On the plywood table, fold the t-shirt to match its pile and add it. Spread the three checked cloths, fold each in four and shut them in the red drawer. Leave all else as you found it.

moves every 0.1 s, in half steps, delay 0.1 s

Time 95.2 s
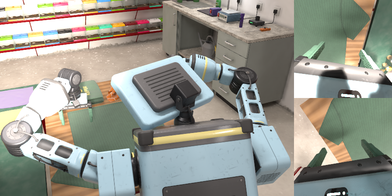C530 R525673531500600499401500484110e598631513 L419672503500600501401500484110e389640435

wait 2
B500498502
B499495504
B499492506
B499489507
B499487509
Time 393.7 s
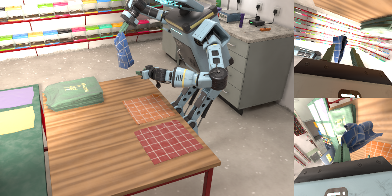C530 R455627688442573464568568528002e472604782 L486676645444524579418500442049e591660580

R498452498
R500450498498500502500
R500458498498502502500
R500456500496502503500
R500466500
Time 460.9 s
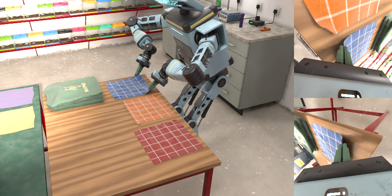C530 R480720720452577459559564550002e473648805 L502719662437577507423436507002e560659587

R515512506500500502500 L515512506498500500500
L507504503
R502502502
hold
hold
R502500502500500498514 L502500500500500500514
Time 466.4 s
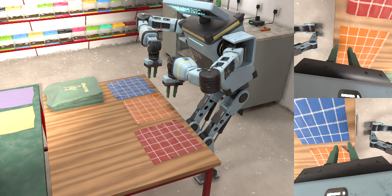C530 R506700665492600497590508544030e493625738 L532700600492600497404491473030e570641533

B500523500
B499520501
B499516501
B500513500
B500508500
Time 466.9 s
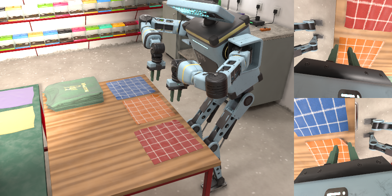C530 R510700655492600497589508544030e496625729 L536700591491600497404491473030e574641523

B500504500
hold
hold
hold
hold
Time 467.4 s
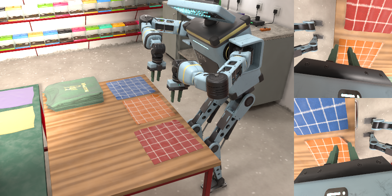C530 R511700654492600497589508544030e497625728 L536700590492600497404491473030e575641522

R502504498500496500500 L500502500
R501508496500490500500 L498506502
R501512494502482500500 L497512505500498500500
R501518492502476498500 L495516507502496498500
R503522491502472498500 L495520507502496498500
R503524493502472498500 L497522507
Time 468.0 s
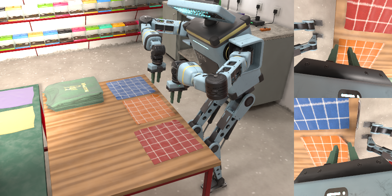C530 R511703653494600497582507557030e496627726 L536703591493600497405492471030e573643524

R503528493502470498500 L497524507500496500500
R503530493502470500500 L497528505
R503530493500472500500 L497530505502496498500
R501530494500472498500 L497530505
R501532496502470498500e498510488 L496530503502496498500
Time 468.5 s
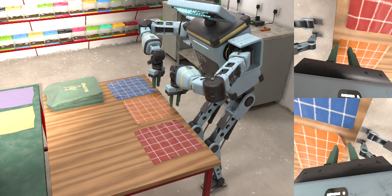C530 R512711651496600496563505577030e495631723 L535710592494600498406493468030e572648525

R502534498502470498500e498510488 L498532502
R502534498502472500500 L500532500500496500500
R500536500502476500500 L502534502
R500534500500486500500 L500534502
R500534500 L500534500
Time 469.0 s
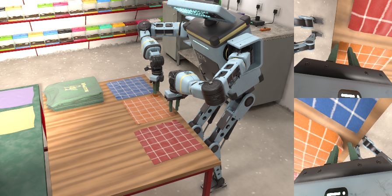C530 R512721650498600497542503591030e495635720 L534719593495600498406494465030e572653527

R500528500 L500528500
R500520500 L500520500
R500510500 L500510500
L500504500
hold
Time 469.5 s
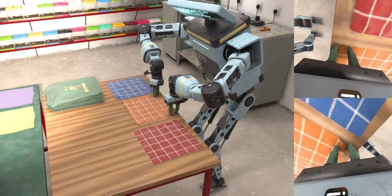C530 R512726650498600497541504591030e495638720 L534724593495600498406494465030e573655527

hold
R500502498500500498497 L498504498500500500497
R499502496500500500492 L496504499500500500492
R497502494 L493504497
R497502494500500500493 L491504495500498500493
R495502493 L489504496
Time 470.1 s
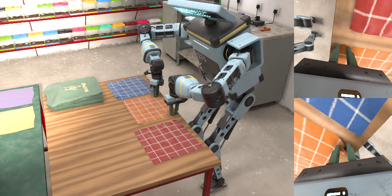C530 R512726649498600497541504591015e495638719 L534725593495600498406495465016e572655527

R497502494500502500497 L493504497500500500496
R497502496 L495504497
R497502496500500500496 L495504497500500500497
R497502496 L493504495
R497502496502500500497 L495504497498500500497
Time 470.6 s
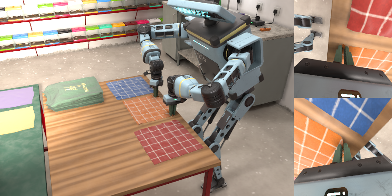C530 R511726648498600496542504591007e495638718 L532724592495600499406495465008e572655527

R497502494 L495504497
R497502496500500500500 L495504497
R497504496 L495504497
L495504497e498494500
R498502498 Le498494500
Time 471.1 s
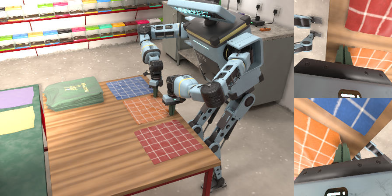C530 R511726647498600497542504591003e495638717 L531724592495600498406494465003e572654528

hold
hold
R496494499498502498500 L495494497
R491484497494504499500 L489484494500500502500
R487468496490506500500 L483468493501500506500
R485458492486508498500 L478458491499500508500
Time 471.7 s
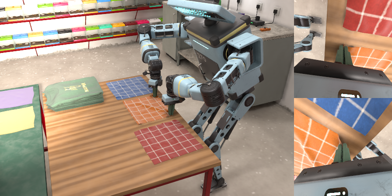C530 R509724647499600494544506590003e495637720 L529722591494600498406493465003e572652527

R478452491485510496500e504474534 L472452490499500506500
R474452492487510496500 L468452489501500506500
R470452489487512496500 L465452488
R467454487489512494500 L463452486501500504500
R465456488489512494500 L463456486501500504500e496470499
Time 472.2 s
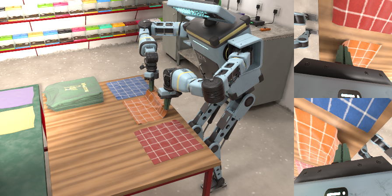C530 R503711644500598481553516583003e496632728 L521709588488599499407488465003e571646526

R463456486489510494500 L463456486503500506500
R461456484489510494500 L461456486
R459458485489512494500 L461458484501502504500
R459456485489512494500 L459458485501502504500
R459456485489512494500 L459458485503500506500
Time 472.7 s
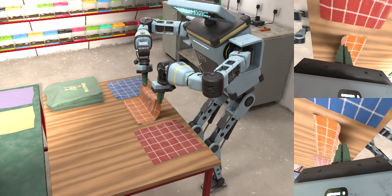C530 R492699640504596471562521575002e497629731 L511697584484599500407485466003e570639526

R459458485489512494500 L461458484
R459458485489512494500e500490498 L461458484501500504500
R459456485489512494500e500486498 L459458487501502506500e493476505
R461458484489512494500 L459458485
R461458484489512494500 L459456483503500506500
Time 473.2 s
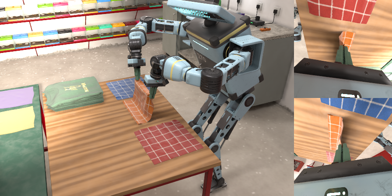C530 R482688636505592462571524567002e497627732 L501687581480598502408482466003e568635527

R461462486489512494500 L461460484503500506500
R459458485487514494500 L461458484501500506500
R459458485487514494500 L459458485501500504500
R459458485487512494500 L459458485501500504500
R459458485487512494500 L459460485503500506500
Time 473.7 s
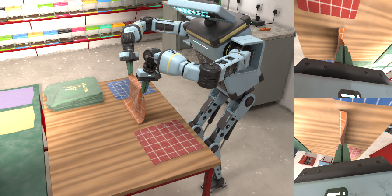C530 R471677632505587451580526555002e497626731 L490675576476597504408479466003e565630530

R461460484489514494500e498490488 L459460485503500506500
R461460484489514494500e498488486 L457458485501502506500
R459458485489512494500 L457458485
R459460485489510496500 L459462485501500504500
R459460483491508495500 L459460483
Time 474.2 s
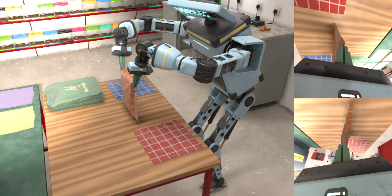C530 R459665628504581441587526542002e496625727 L478664572473596506409476467003e561626535

R459460485493506497500 L461460482
R461462486495506497500 L461462484500500502500
R465464488495506497500 L464464488501500504500
R472472488496504499500 L472472490
R480482491 L481482493500500502500
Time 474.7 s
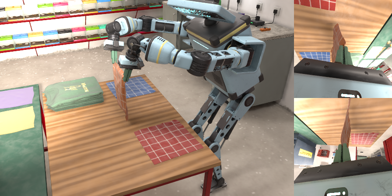C530 R449655624503577436590526535002e495623719 L468653568471595507409475466003e555621543

R491492495498502500500 L489492496
hold
hold
hold
hold
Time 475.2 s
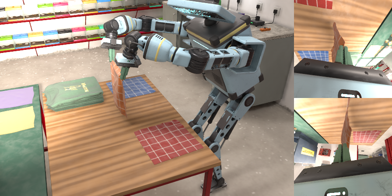C530 R446652623502576435591526533002e495622716 L465651567470595507409474466003e554619545

hold
hold
hold
hold
hold
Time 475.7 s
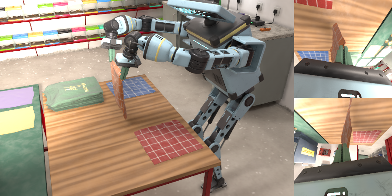C530 R446652623502576435591526533002e495622716 L465651567470595507410474466003e554619545

hold
hold
hold
hold
hold
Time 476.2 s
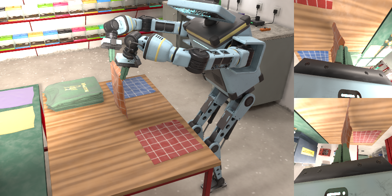C530 R446652623502576435591526533002e495622716 L465651567470595507410474466003e554619545

hold
hold
hold
hold
hold
